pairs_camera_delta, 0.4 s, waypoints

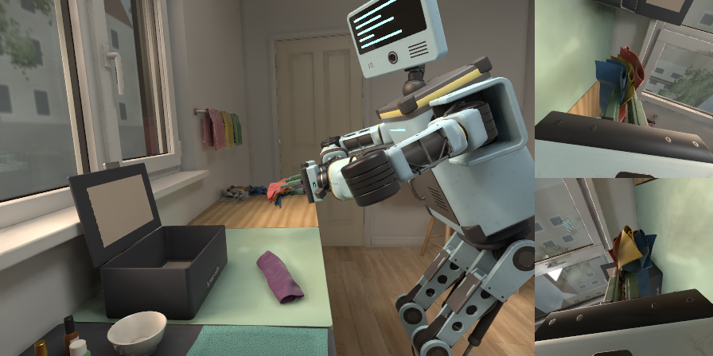R 71 20 1189, -96 27 -9, 26 96 12, 7. L 59 39 1050, -90 21 39, -27 -96 -10, 14. Base. Camera 389, -5 -99 -14

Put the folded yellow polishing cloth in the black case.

R: position x=+0 y=+0 z=+0 grip=-1 | L: position x=+0 y=+0 z=+0 rotation rx=+0.1 ry=+0.0 rz=+0.0 grip=-3 | base forward=+10 left=+17 turn_left=+0.0
